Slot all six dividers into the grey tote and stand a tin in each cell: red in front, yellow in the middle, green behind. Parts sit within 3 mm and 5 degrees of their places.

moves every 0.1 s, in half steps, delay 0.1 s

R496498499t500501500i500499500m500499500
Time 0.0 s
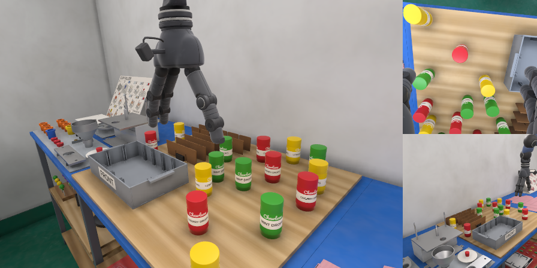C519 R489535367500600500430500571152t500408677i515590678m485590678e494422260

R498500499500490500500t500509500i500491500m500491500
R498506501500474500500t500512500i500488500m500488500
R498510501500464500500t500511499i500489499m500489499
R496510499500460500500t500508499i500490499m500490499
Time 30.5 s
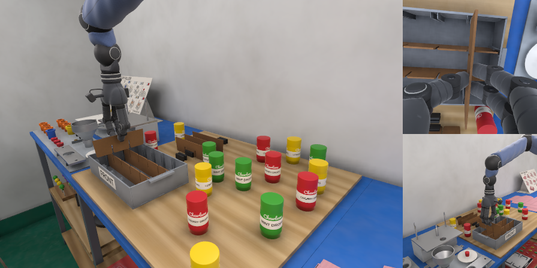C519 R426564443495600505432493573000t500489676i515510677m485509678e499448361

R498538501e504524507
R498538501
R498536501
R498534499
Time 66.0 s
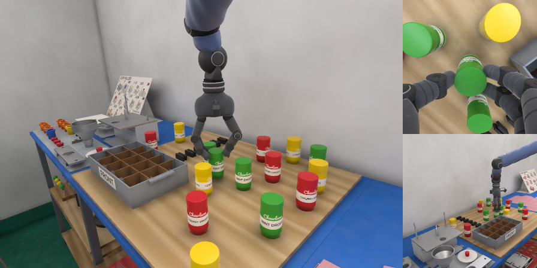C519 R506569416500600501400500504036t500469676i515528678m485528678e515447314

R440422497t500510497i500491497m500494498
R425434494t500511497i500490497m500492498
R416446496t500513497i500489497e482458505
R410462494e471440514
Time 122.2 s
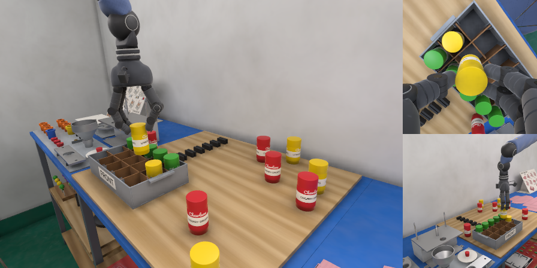C519 R452548415500600500400500505036t500470676i515529678m485529678e502423326

hold
hold
R496500499
R498514499499500502500
R500532500
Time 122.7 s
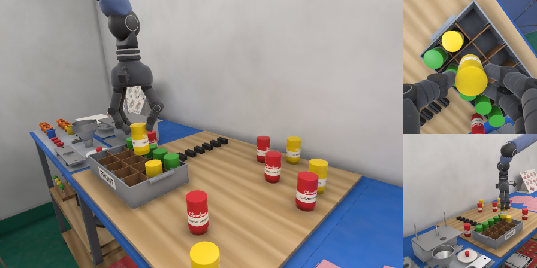C519 R452548415500600500400500505036t500470676i515529678m485529678e502423326

R500552500
R498564501e516542522
R496564501e515540521
R496556501500500500500e514538517
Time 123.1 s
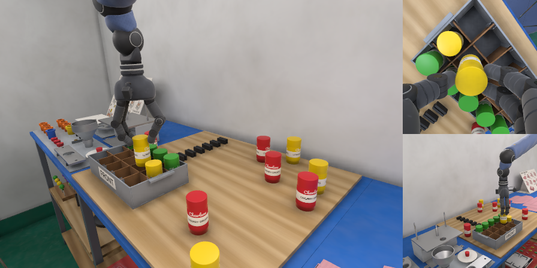C519 R452559415499600500400499505036t500470676i515529678m485529678e505430329

R496546499e511534512
R498536499
R498526499
R498516501
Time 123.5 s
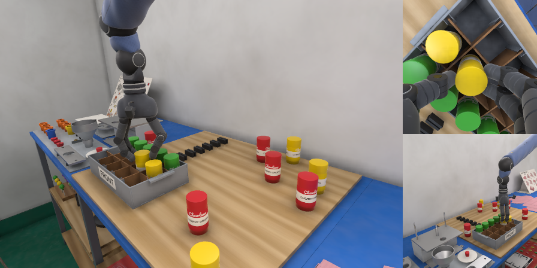C519 R452570415499600499400499505036t500470676i515529678m485529678e507437333

R498508501
hold
hold
Rt500510497i500491498m500492498
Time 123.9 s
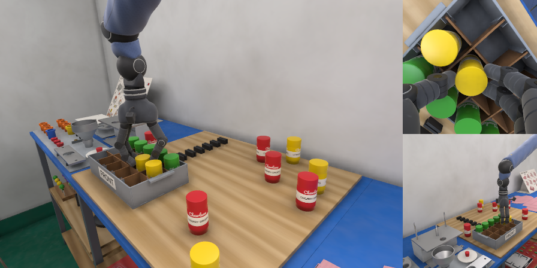C519 R452573415499600500400499505037t500470676i515529678m485529678e508439334

R498500499t500504499i500497499m500497499
Rt500499500i500501500m500501500
Rt500498500i500502500m500502500
Rt500497500i500503500m500503500
Rt500496500i500504500m500504500
Rt500493500i500507500m500507500
Rt500495500i500505500
hold
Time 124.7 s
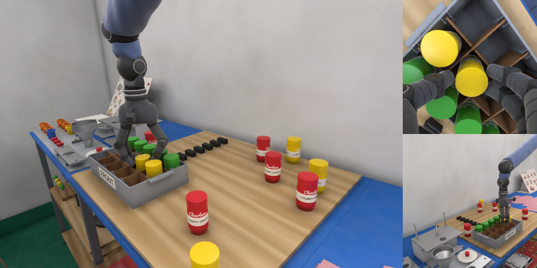C519 R452573415499600500400499505047t500464676i515534678m485534678e508439334

R498494501m500501500
R498474501
R499452498
R506434479
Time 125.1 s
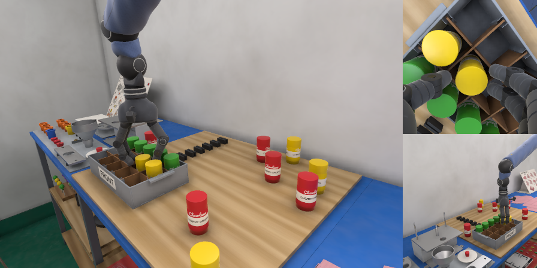C519 R452571415499600500400499505053t500462676i515537678m485538678e507438333

R517430457e499454427
R533448431
R542472410
R548490402e519502380
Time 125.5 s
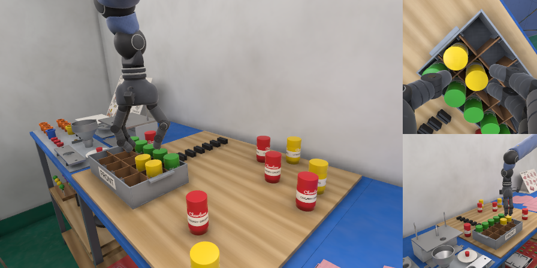C519 R457558406499600500400499505053t500461676i515537678m485538678e507429318

R546498401e514506383
R546500401e508510381
R544502402
R546504403
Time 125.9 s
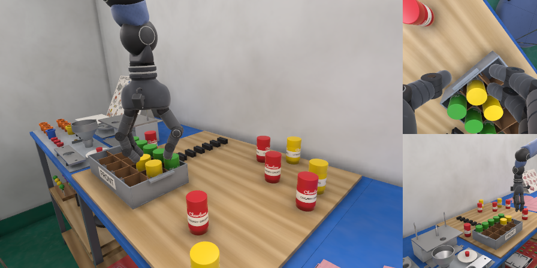C519 R468557384499600500400499504053t500461676i515537678m485538678e510430292

R547506399499500498500e496526375
R546506401e489526378
R544508402e486534379
R546510403e480538379
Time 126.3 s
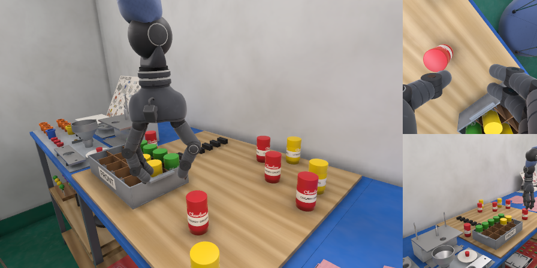C519 R478559362499600501400499504053t500461676i515537678m485538678e509436264

R546512403e475542380
R546514401e470546378
R545514405e466548383
R540514416e468548405
